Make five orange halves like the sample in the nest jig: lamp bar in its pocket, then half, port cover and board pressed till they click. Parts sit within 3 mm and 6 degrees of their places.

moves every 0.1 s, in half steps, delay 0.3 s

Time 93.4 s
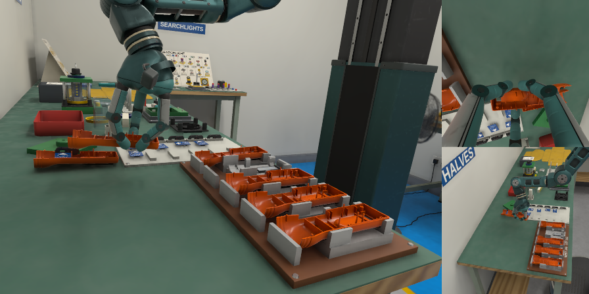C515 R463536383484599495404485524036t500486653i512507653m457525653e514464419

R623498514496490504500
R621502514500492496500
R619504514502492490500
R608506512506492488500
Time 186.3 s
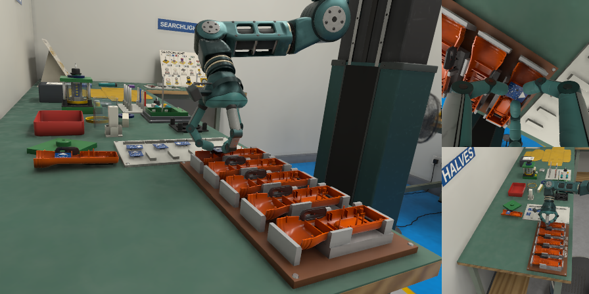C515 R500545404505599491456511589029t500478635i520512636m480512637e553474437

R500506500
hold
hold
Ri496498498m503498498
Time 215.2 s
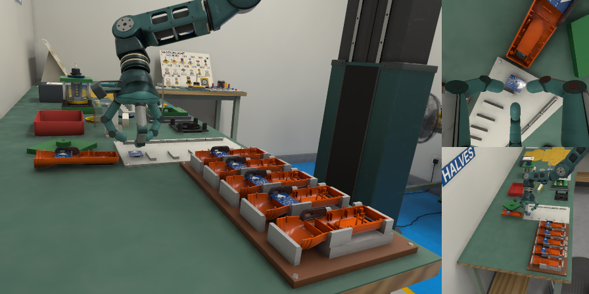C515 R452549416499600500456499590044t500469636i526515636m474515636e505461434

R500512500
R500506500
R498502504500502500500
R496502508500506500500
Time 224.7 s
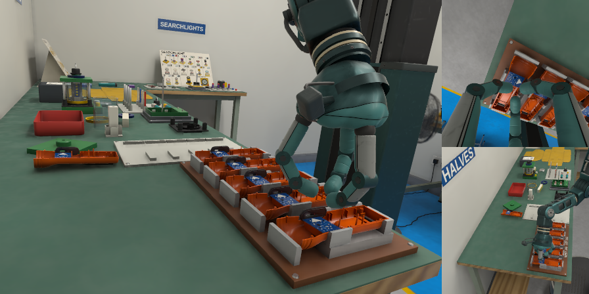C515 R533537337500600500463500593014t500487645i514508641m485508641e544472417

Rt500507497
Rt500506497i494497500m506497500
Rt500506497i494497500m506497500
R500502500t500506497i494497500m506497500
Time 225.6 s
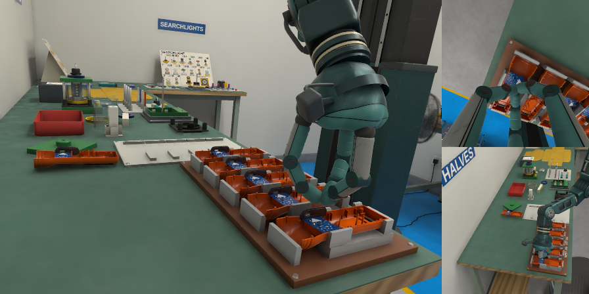C515 R533538337500600500463500593000t500497647i509505647m491505648e544472417

R500508500i492495497
R500508500
R500508500
R500508500
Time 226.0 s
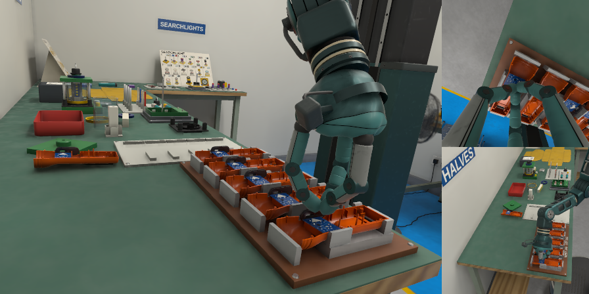C515 R533540337500600500463500593000t500495650i508505651m492505651e544471417

R500508500
R500506500
R500506500
R500512500
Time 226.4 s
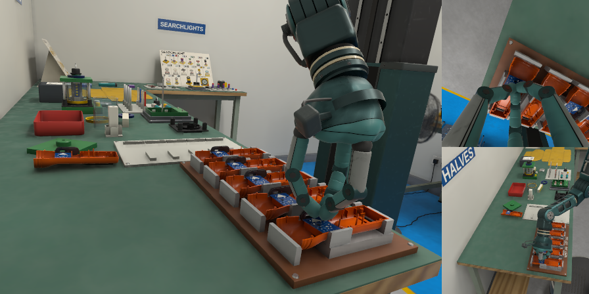C515 R533541337500600500463500593000t500495650i508505651m492505651e544471416

R500516500
R500520502
R500526502
R500532502t500505497m508495496
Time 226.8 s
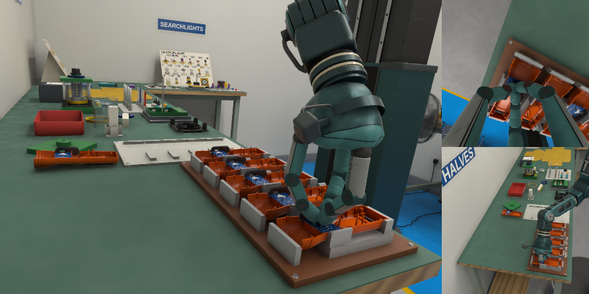C515 R533543337500600500463500593000t500495650i508505651m492505651e544471416

R500536502i494497497m507496497
R500536502t500504498
R500534502
R500524502
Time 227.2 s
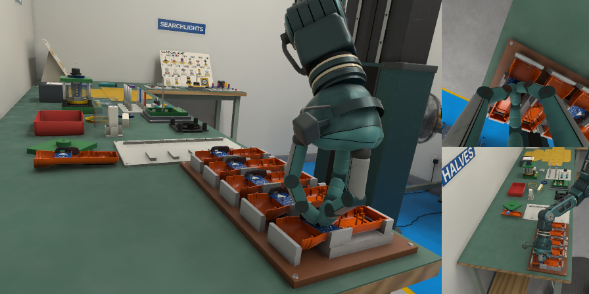C515 R533543337500600498463502593000t500496650i508504650m492505650e543471415

R500508504
R500482502
R496456510502504500500
R481448541500514500500
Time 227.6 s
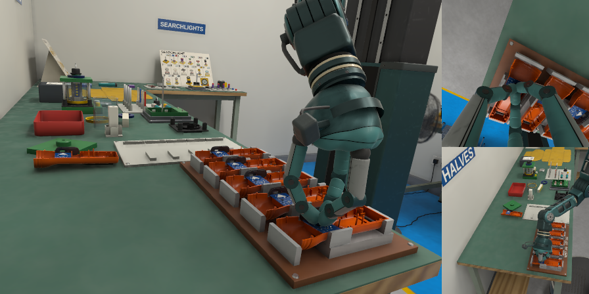C515 R533543337500600498463501593000t500496649i508505650m492504650e543471415

R468460573500522500500
R465484579500524500500
R470504563500520500500
R481516537502512500500
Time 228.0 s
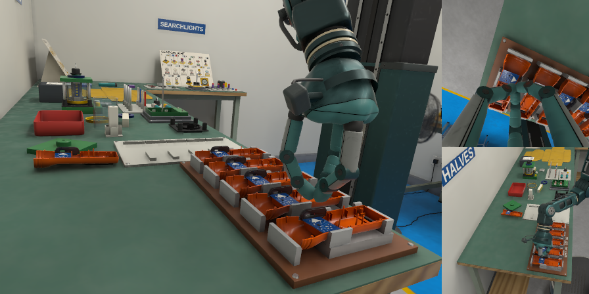C515 R531537340500600500467500594000t500495650i508505651m492504651e545472421

R490518514502506502500
R496514504
hold
R500500500500500500500
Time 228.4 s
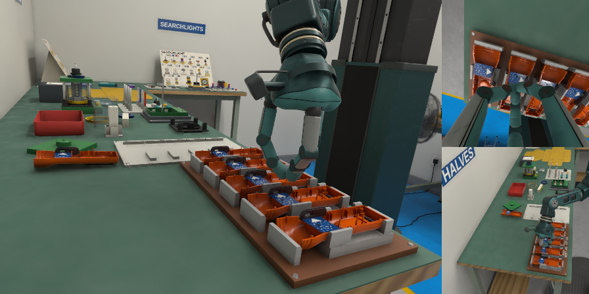C515 R525536354500600499481501598000t500495650i508505651m492504651e547474432

hold
R502496498
R508486486
R515478467
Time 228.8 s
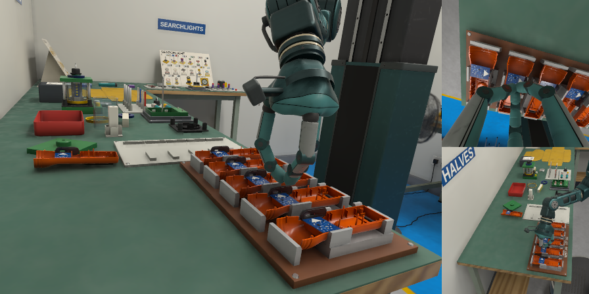C515 R525537354500600500482500598000t500495650i508505651m492504651e548474432

R530484437
R539500419
R534522431
R521538457
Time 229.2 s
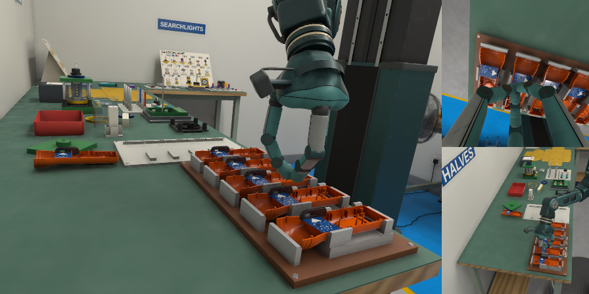C515 R527534350500600500482500598000t500495650i508505651m492504651e547474430

R507538484
R502526498
R500518504
R500512502
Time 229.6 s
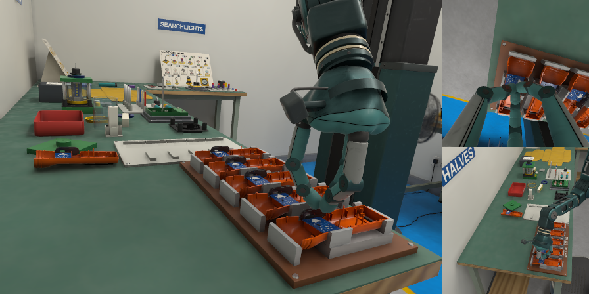C515 R533538337500600501482499598000t500495650i508505651m492504651e545472418

R500508500
R500506500
R498506502
R498506504
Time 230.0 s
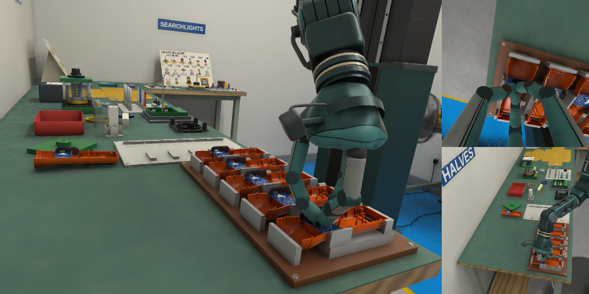C515 R533543337500600500482500598000t500495650i508505651m492504651e545472417

R498506506
R498506506
hold
hold
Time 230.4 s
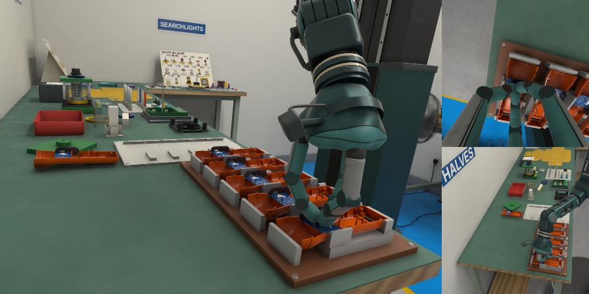C515 R533543337500600499482501598000t500495650i508505651m492504651e545472417

R498504506
hold
R498504506
R498504506
R498504506
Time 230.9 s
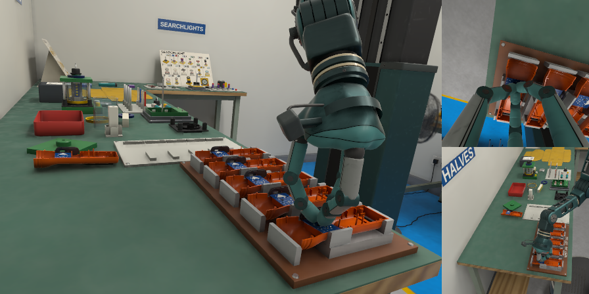C515 R533543337500600499482501598000t500495650i508505651m492504651e545472418

hold
hold
hold
R500500502
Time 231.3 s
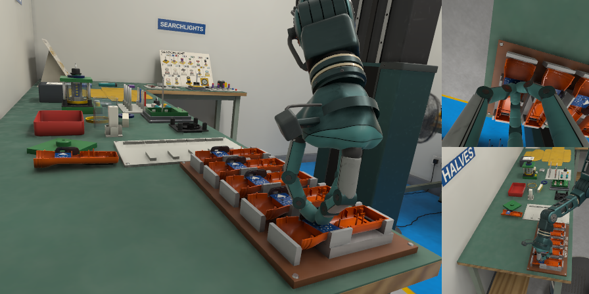C515 R532543338500600499482500598000t500495650i508505651m492504651e545472418

R500494502500498500500
R502490498492488496500
R502488494484476495500
R502488494480472495500
R502488492482472495500
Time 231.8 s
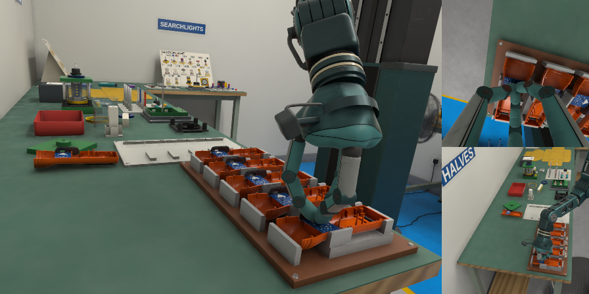C515 R532543338500600500481500598000t500495650i508505651m492504651e545472419

R502492494486480494500
R500494494490488496500
hold
hold
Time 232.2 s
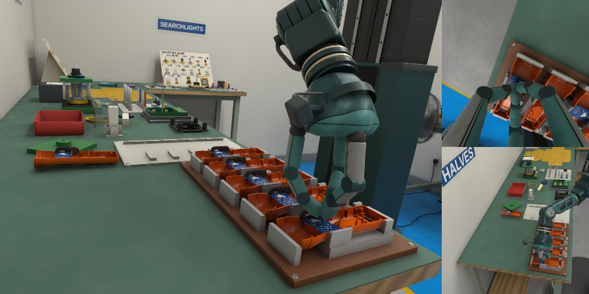C515 R533540337505599488464513592000t500495650i508505651m492504651e544472422

R500500500500500500500
hold
Rt500499496i503502493m498501493
Rt500483490i519511489m483510486
Rt500479488
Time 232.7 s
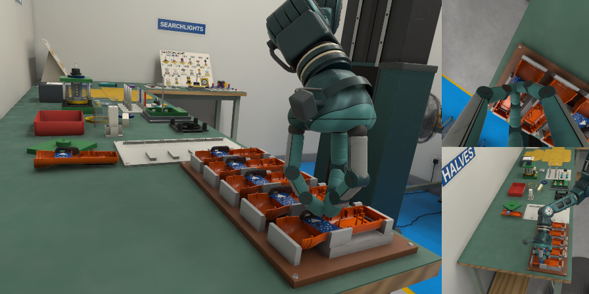C515 R533539336507598483459518589000t500495650i508505651m492504651e544473422

Rt500480492i513507492m486508492
R500502500
R502512500
R502526498
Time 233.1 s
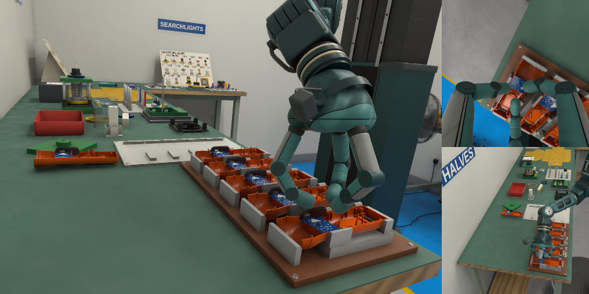C515 R533539336507598483459518589031t500478640i523513640m479512638e544473422

R502530498t500500499
R500526498502500500500t500501499
R500520500
R500514500t500500499
